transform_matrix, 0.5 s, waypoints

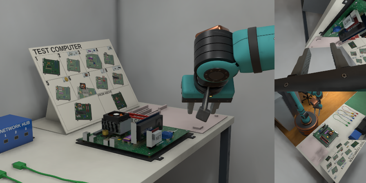R 461 167 144, 65 -36 -67, 48 88 0, 45. Camera -272 720 388, 87 -44 -22, -46 -89 -1
matrix: -0.588 0.480 0.651 0.461 0.322 0.877 -0.356 0.167 -0.742 0.000 -0.670 0.144; gripper: 0.045

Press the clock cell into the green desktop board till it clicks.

matrix: -0.670 0.157 0.726 0.526 0.109 0.988 -0.113 0.149 -0.734 0.003 -0.679 0.120; gripper: 0.005
